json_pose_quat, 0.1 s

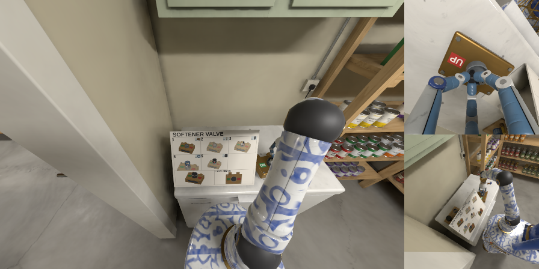R 429 -260 101, -2 1 -100, -20 98 1, 9, tips 0 -12 146, 11 6 146, -11 7 146. Base. Camera 21 149 702, 70 -2 -71, -3 -100 0
{"arm": {"position": [0.429, -0.260, 0.101], "rotation": [0.010, 0.099, -0.995, -0.004], "gripper": 0.009, "thumb": [0.000, -0.012, 0.146], "index": [0.011, 0.006, 0.146], "middle": [-0.011, 0.007, 0.146]}, "base": [0.000, 0.000, 0.000]}

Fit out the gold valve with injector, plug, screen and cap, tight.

{"arm": {"position": [0.429, -0.260, 0.093], "gripper": 0.008, "thumb": [0.000, 0.007, 0.134], "index": [-0.014, -0.007, 0.129], "middle": [0.014, -0.007, 0.128]}}
